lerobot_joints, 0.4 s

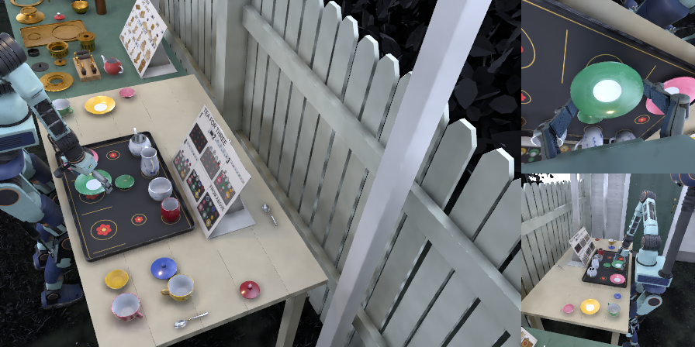R joints 82 43 23 138 10 3 -111, 244 -219 51, 23 15 -96, -58 81 -1, 129. Torso joints 401. Base. Camera 126 -1606 1443, 36 61 -70, 90 -44 9
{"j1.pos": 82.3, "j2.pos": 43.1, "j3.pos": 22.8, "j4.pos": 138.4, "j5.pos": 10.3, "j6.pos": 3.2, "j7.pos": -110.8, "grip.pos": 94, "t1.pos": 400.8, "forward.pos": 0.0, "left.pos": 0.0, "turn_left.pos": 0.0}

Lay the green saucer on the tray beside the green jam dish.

{"j1.pos": 84.1, "j2.pos": 44.3, "j3.pos": 21.3, "j4.pos": 137.4, "j5.pos": 8.4, "j6.pos": 3.6, "j7.pos": -112.3, "grip.pos": 88, "t1.pos": 400.8, "forward.pos": 0.0, "left.pos": -0.2, "turn_left.pos": 0.0}
